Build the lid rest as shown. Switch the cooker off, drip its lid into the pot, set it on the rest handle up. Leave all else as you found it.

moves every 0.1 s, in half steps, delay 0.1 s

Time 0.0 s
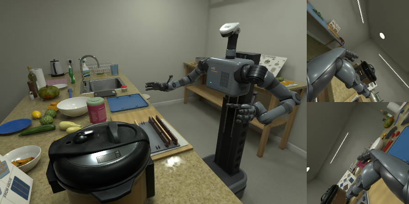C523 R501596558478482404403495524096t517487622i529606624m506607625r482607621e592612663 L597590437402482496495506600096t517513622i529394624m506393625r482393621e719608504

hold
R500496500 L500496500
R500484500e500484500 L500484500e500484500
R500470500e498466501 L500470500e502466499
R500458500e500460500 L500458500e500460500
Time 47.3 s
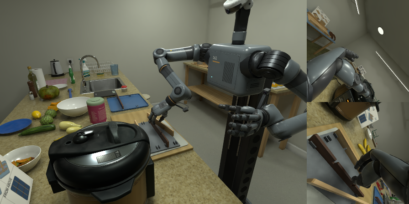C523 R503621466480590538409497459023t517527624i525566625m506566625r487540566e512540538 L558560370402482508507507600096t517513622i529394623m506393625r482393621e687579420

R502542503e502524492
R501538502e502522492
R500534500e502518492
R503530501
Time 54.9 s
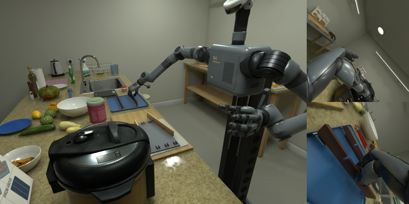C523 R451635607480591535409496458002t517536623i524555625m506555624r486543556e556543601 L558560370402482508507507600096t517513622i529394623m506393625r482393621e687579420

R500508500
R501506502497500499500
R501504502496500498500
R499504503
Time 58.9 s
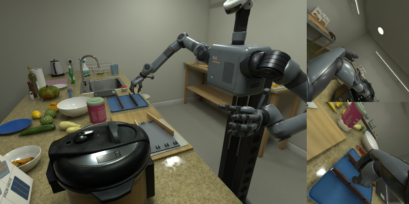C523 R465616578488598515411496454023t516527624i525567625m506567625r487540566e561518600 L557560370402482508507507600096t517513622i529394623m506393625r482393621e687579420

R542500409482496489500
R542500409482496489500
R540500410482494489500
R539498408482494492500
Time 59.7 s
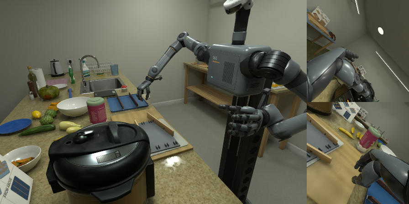C523 R482616540500600490414495449023t516527624i525567625m506567625r487540566e560518600 L558560370402482508507506600096t517513622i529394623m506393625r482393621e687579420

R539500408481496490500
R538500413483494491500
R527498436487496494500
R519500457493498495500
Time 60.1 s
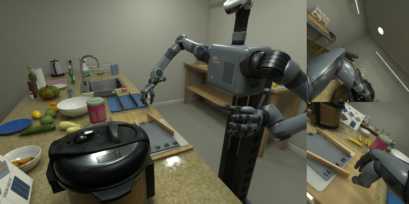C523 R490615521507597478416494447023t516527624i525567625m506567625r487540566e557523600 L558561370402482508507506600096t517513622i529394623m506393625r482393621e687579420

R515500466494498497500
R514500469494498497500e483496491
R516500468494498497500e479488487
R517498458491498496500e478490485
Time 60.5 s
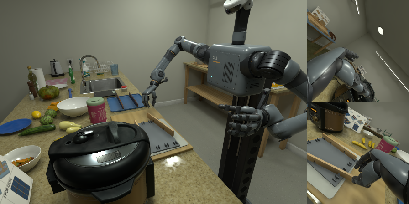C523 R494615512510596472416493446023t516527624i525567625m506567625r487540566e554524598 L558560370402482508507507600096t517513622i529394623m506393625r482393621e687579420

R525500447490498494500e469494483 Le499502498
R528500440489498493500e466498478
R531504434487498494500e457496469
R534514427490496494500e444494459 Le498504501
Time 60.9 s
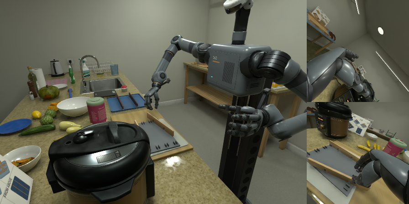C523 R499615501514593465417493445023t516527624i525567625m506567625r487540566e548523595 L558560370402482508507506600096t517513622i529394623m506393625r482393621e687579420

R532520431492496498500e442500455
R525524447496500498500e453506463
R518520464
hold
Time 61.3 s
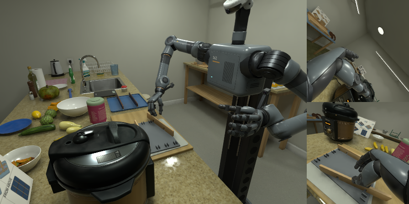C523 R506620487518591462417492444023t516527624i525567625m506567625r487540566e535524585 L557561369402482508507506600096t517513622i529394623m506393625r482393621e687579420

hold
R501500502
hold
R499508498
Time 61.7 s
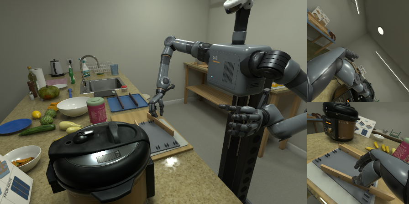C523 R506620487517591461417492445023t516527624i525567625m506567625r487540566e534524585 L558560370402482508507507600096t517513622i529394623m506393625r482393621e687579420

R502528499498498501500
R503540501e501546509
R502540503e503548510
R501534502e502540508
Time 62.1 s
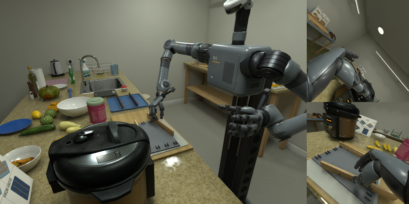C523 R506627486517590461418491444023t516527624i525567625m506567625r487540566e534529586 L558561369402482508507506600096t517513622i529394623m506393625r482393621e687579420

R502532499e502538503 Le500500500
R500524500
R500512500
hold
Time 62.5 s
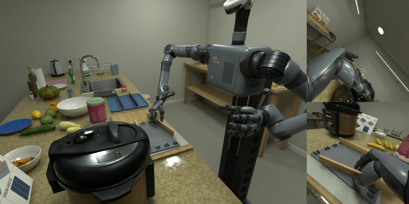C523 R506632487517590461418491444023t516527624i525567625m506567625r487540566e535537587 L558561370402482508507506600096t517513622i529394623m506393625r482393621e687579420

hold
Rt500503500i500497500m500498500
Rt500506500i499494500m500495500
Ri499494500m500495500
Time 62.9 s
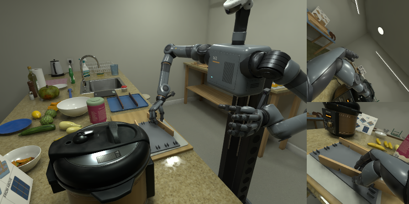C523 R506633486517590461418491444020t516528624i525565625m506565625r487540566e534538587 L558560370402482508507507600096t517513622i529394623m506393625r482393621e687579420

Rt500505500i499493500m500495500
Rt500505500i499493500m500495500
Rt500505500i499493500m500495500
Rt500501500i499493499m500495500
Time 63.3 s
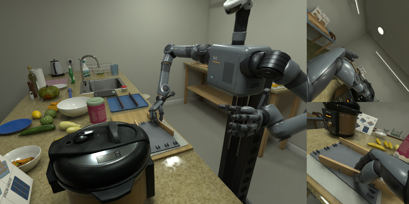C523 R506633486517590461418491444007t516534624i524557626m506559625r487540566e534537587 L558561370402482508507506600096t517513622i529394623m506393625r482393621e687579420

Ri500498499m500495500
Rm500495500
Rt501512497i499494498m500498498
Rt502519494i499489497m500495496r500500498
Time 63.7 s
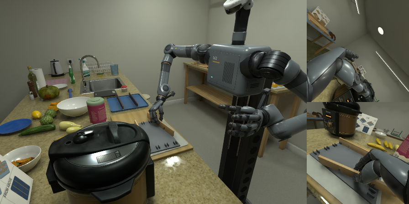C523 R506632486517590461418491444004t516534624i524555625m506554625r487540566e534537587 L558561370402482508507506600096t517513622i529394623m506393625r482393621e687579420

Rt503525490i499486495m500492494r500500497
Rt503523491m500491495r500500497
Rr500500497
Rr500500497
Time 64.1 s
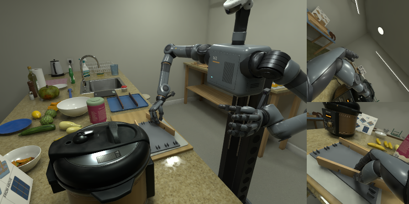C523 R506633486517590461418491444002t516536624i524555625m506555624r487540563e534538587 L558561370402482508507507600096t517513622i529394623m506393625r482393621e687579420

Rr500500497
R500498500
R500480500r500501497
R500456500e513474511
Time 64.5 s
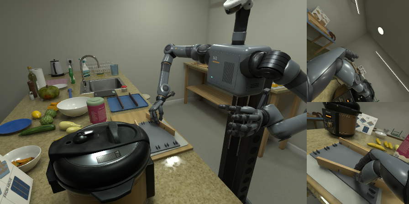C523 R506631486517590461418491444002t516536624i524555625m506555624r487540559e535536587 L557561370402482508507507600096t517513622i529394623m506393625r482393621e687579420

R498428504500502500500e525456520
R494412513500504500500r500501499e534436522
R477432541500516500500e547446529
R462466570500528500500e553464532
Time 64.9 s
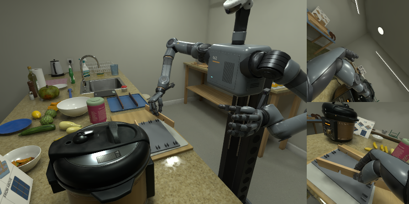C523 R504615491515590460415491449002t516536624i524555625m506555624r487542557e542525592 L558561369402482508507506600096t517513622i529394623m506393625r482393621e687579420

R453490587500534500500r500501499
R449500592500536500500
R449504592500538500500
R450504589500536500500
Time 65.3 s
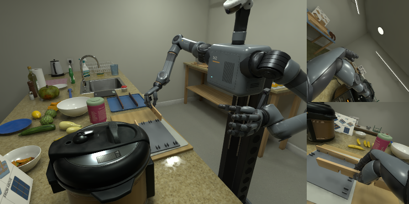C523 R493614510504590457404491474002t516536624i524554625m506555624r486543556e553522598 L557560370402482508507507600096t517513622i529394623m506393625r482393621e687579420

R450502589500536500500
R450502589500536500500
R451504591500538500500
R450504589501536502500
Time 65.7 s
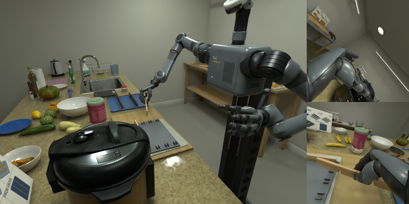C523 R482615530492590457400492501002t516536624i524554625m506555624r486543556e559519599 L558561370402482508507506600096t517513622i529394623m506393625r482393621e687579420

R451504591503536501500
R452502588500536500500
R452502588500538500500
R450502589501538502500
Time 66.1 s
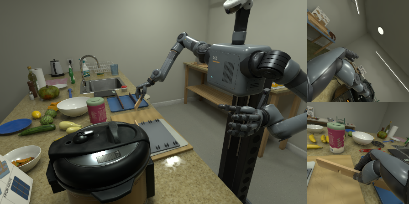C523 R471616549481590461404492528002t516536624i524554625m506555624r486543556e560519600 L558561370402482508507507600096t517513622i529394623m506393625r482393621e687579420

R450504589503536501500
R449502587502536499500t505522492
R451502586500538500500
R451502586501538502500
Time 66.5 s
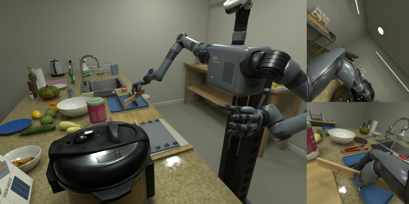C523 R459616569471590468416492553002t516536624i524555625m506555624r486543556e558520599 L558560370402482508507507600096t517513622i529394623m506393625r482393621e687579420

R451502586503536501500
R450502585502536499500e470510488
R450502585500536500500
R448500586501536502500
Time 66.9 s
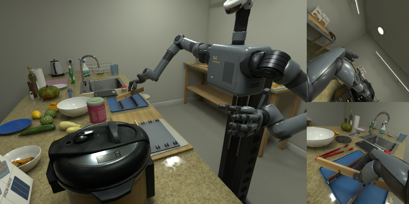C523 R448617589464590477433492574002t516536624i524554625m506555624r486543556e552522597 L558561370402482508507506600096t517513622i529394623m506393625r482393621e687579420

R451504586503538501500
R448504586503538501500
R450516582502532499500
R454530573503526501500
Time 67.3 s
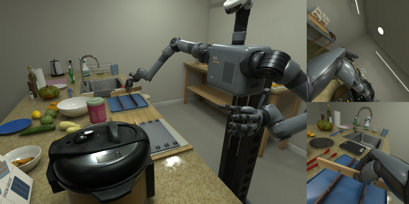C523 R437619609459590487455492589002t516536624i524554625m506555624r486543556e543528593 L558560370402482508507506600096t517513622i529394623m506393625r482393621e687579420

R465538555503516501500
R478540534500508500500
R491526517
hold
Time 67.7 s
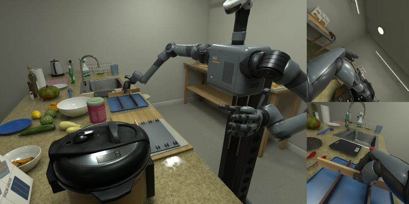C523 R432626617458590490463493592002t516536624i524554625m506555624r486543556e537535589 L557561370402482508507507600096t517513622i529394623m506393625r482393621e687579420

hold
hold
R499500498
R500506500499504503500
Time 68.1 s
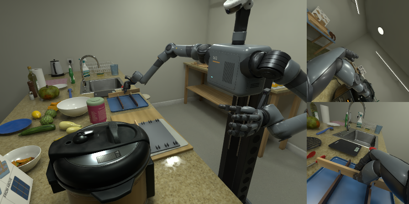C523 R432627617458590491463492592002t516536624i524554625m506555624r486543556e536536588 L558561370402482508507506600096t517513622i529394623m506393625r482393621e687579420

R502510503496508505500
R504510502493508504500
R503508501
R502508499498502501500
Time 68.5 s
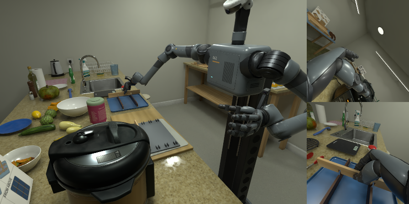C523 R432628618455589490467494594002t516536624i524554625m506555624r486543556e536538588 L557560370402482508507507600096t517513622i529394623m506393625r482393621e687579420

R500510500
R500510500
R500510500
R500510500
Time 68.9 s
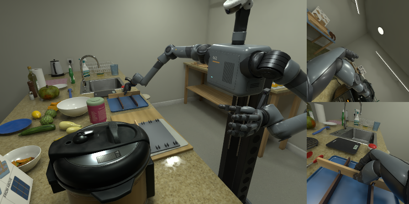C523 R432631618455589490468494595002t516536624i524554625m506555624r486543556e536539588 L557561370402482508507507600096t517513622i529394623m506393625r482393621e687579420

R502510499
R502510499e505516504
R500510500e504516502
R501510502e498506497
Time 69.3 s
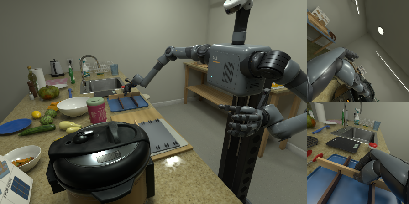C523 R432633618455589490468495594002t516536624i524554625m506555624r486543556e536542588 L558561370402482508507506600096t517513622i529394623m506393625r482393621e687579420

R500508500e496508498
R499508498e498506497
R500510500e497506495
R500510500e499512498
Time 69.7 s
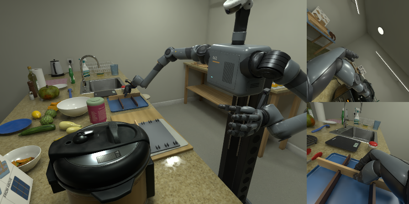C523 R432635618455589490468494594002t516536624i524554625m506555624r486543556e536543587 L558561370402482508507506600096t517513622i529394623m506393625r482393621e687579420

R501510502e504510500
R500512500e502512499
R498512501e502514499
R500512500
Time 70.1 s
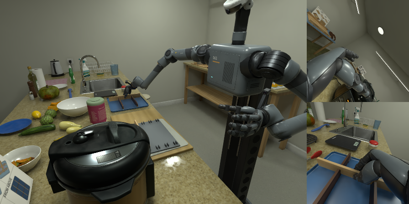C523 R432638618455589490468495594002t516536624i524554625m506555624r486543556e536547587 L558561370402482508507507600096t517513622i529394623m506393625r482393621e687579420

R500510500
R500508500
R500508500
R500506500
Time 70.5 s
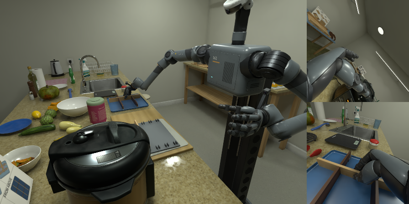C523 R432640618455589490468494595002t516536624i524554625m506555624r486543556e535549586 L558560370402482508507506600096t517513622i529394623m506393625r482393621e687579420

Rm500492496
hold
hold
R498502501
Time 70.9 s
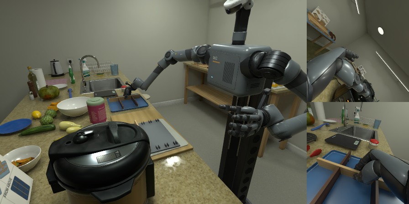C523 R432640618455589490468494595002t516536624i524554625m506555624r486543556e535549586 L558561369402482508507506600096t517513622i529394623m506393625r482393621e687579420

hold
hold
hold
Rt503515495i499491497m500495498
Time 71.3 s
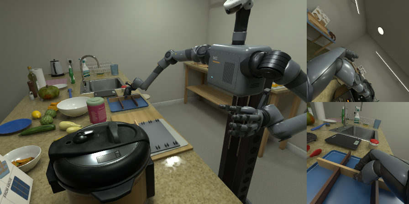C523 R432640618455589490468494594002t516536624i524554625m506555624r486543556e535549586 L558561370402482508507506600096t517513622i529394623m506393625r482393621e687579420

Rt501504499i500498499m500499499
Rt500499500i500501500m500501500
Rt500499500i500501500m500501500
Rt500499500i500502500m500502500
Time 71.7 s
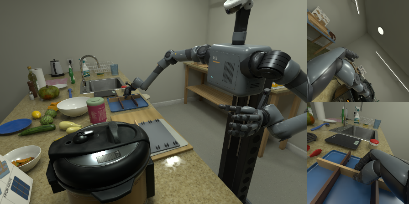C523 R432640618455589490468494595006t516533624i524556626m506556624r486543556e535549586 L558561370402482508507506600096t517513622i529394623m506393625r482393621e687579420

Rt500498500i500503500m500503500
Rt500494499i501509499m500507500r500499502
Rt501491499i501510499m500509500r500498506
Rt501495499r500498508
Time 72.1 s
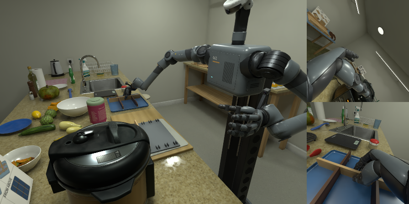C523 R432640618455589490468494595019t516528624i525563625m506563624r487541559e535549586 L558560370402482508507507600096t517513622i529394623m506393625r482393621e687579420

Rt500499500
R502492499i500501500r500500504
R502474499
R502448499r500500502
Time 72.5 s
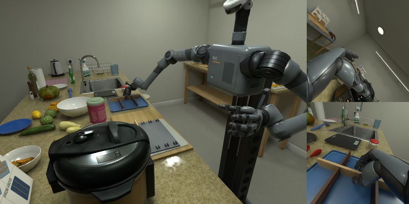C523 R432639618455589490468494594023t516526623i525567625m506566624r487540565e535548586 L557561370402482508507507600096t517513622i529394623m506393625r482393621e687579420

R503420501
R504406491500496500500
R511418463500488500500
R520444435500480500500
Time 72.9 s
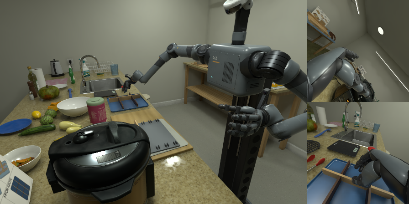C523 R434620614455589489464494593023t516527624i525567625m506567624r487540567e542534593 L558560370402482508507507600096t517513622i529394623m506393625r482393621e687579420

R526472413500474500500
R528492401500470500500
R530502397499468498500e518478508
R530504397501466497500
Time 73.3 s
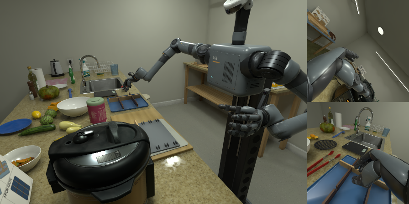C523 R439616596458589481448493585023t516527624i525567625m506567624r487540567e547529596 L558561370402482508507507600096t517513622i529394623m506393625r482393621e687579420

R530502397500468500500
R532504396500468500500
R530502397500468500500
R529500398500468500500
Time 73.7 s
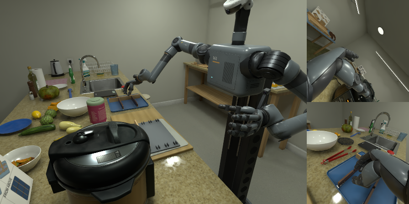C523 R446616571464589472427492568023t516527624i525567625m506567624r487540567e550526597 L558560370402482508507507600096t517513622i529394623m506393625r482393621e687579420

R530502397499468498500
R530502397499466498500
R530502397500468500500
R530500397500468500500e482502489
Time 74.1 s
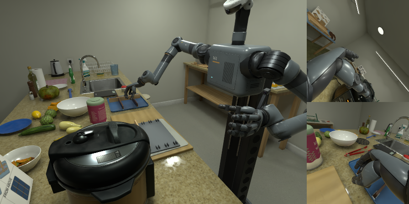C523 R453617548472589465413492548023t516527624i525567625m506567624r487540567e549527596 L558560370402482508507507600096t517513622i529394623m506393625r482393621e687579420

R530500397500468500500
R529498395500468500500
R530500397502468499500
R529500398502468499500
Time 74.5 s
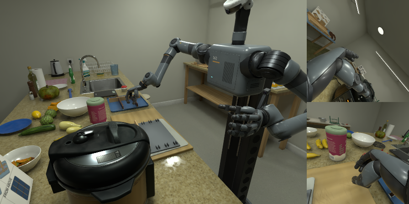C523 R459616528480590460405492529023t516527624i525567625m506567624r487540567e546528595 L558561370402482508507506600096t517513622i529394623m506393625r482393621e687579420

R530500397500468500500
R529500398500470500500e467516475
R529500395500468500500e461512469 Le500500500
R529498395500468500500e461514465
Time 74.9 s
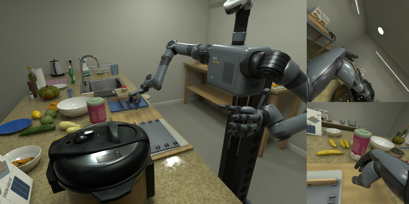C523 R467617502491590457400492502023t516527624i525567625m506567624r487540567e537532588 L558560370402482508507506600096t517513622i529394623m506393625r482393621e687580421

R529500398500470500500e459512461 Le501494497
R530500397500468500500
R529498395500468500500
R530502397502470499500
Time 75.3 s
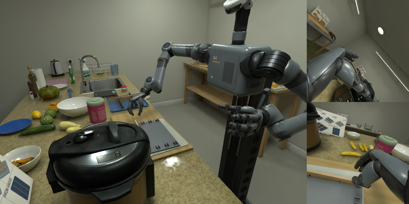C523 R473617479502590457403492478023t516527624i525567625m506567624r487540567e527535579 L558561370402482508507506600096t517513622i529394623m506393625r482393621e687579420

R528508401503474501500e458514439
R528516408501480502500e461522437
R522522430500490500500e473524449
R515522454500496500500e483526463
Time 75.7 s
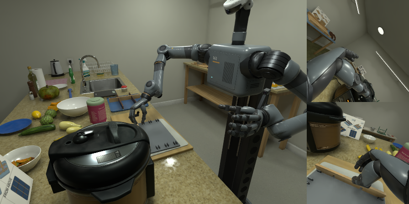C523 R479619461508591459407492464023t516527624i525567625m506567624r487540567e521538569 L558561369402482508507506600096t517513622i529394623m506393625r482393621e687580421

R507512480e494518485
R502504496e498506497
Le500500500
hold
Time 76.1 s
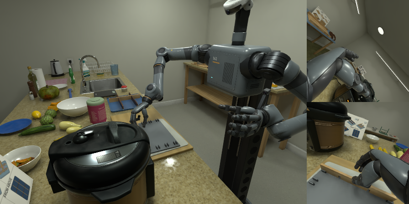C523 R480622457508591459407492463023t516527624i525567625m506567624r487540567e518541564 L558560370402482508507507600096t517513622i529394623m506393625r482393621e687580421

hold
hold
R501516502497500499500
R502532503
